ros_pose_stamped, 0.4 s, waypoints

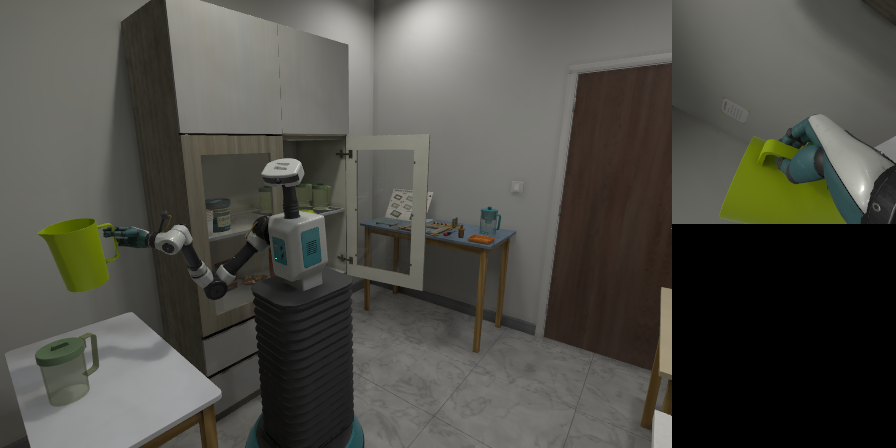R 608 -325 1252, 98 -11 17, -11 -99 0, 0, tips 16 44 122, 23 54 124, 6 46 122, -10 43 56, -22 41 51. Base. Camera 852 1128 1558, -67 -71 -23, -72 69 -1
pose: {position: {x: 0.6084, y: -0.3251, z: 1.2523}, orientation: {x: 0.643, y: -0.036, z: 0.764, w: 0.040}}
gripper: {position: 0.0000}
thumb: {thumb_x: 0.0159, thumb_y: 0.0445, thumb_z: 0.1218}
index: {index_x: 0.0235, index_y: 0.0544, index_z: 0.1244}
middle: {middle_x: 0.0057, middle_y: 0.0464, middle_z: 0.1224}
ring: {ring_x: -0.0102, ring_y: 0.0430, ring_z: 0.0556}
little: {little_x: -0.0219, little_y: 0.0413, little_z: 0.0507}
base: {forward: 0.0000, left: 0.0000, turn_left: 0.000}

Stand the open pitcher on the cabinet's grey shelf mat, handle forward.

pose: {position: {x: 0.6064, y: -0.3255, z: 1.2542}, orientation: {x: 0.641, y: -0.036, z: 0.766, w: 0.040}}
gripper: {position: 0.0002}
thumb: {thumb_x: 0.0156, thumb_y: 0.0677, thumb_z: 0.1107}
index: {index_x: 0.0196, index_y: 0.0373, index_z: 0.1164}
middle: {middle_x: 0.0049, middle_y: 0.0371, middle_z: 0.1170}
ring: {ring_x: -0.0102, ring_y: 0.0432, ring_z: 0.0553}
little: {little_x: -0.0215, little_y: 0.0413, little_z: 0.0508}
base: {forward: -0.0522, left: 0.0024, turn_left: -0.031}
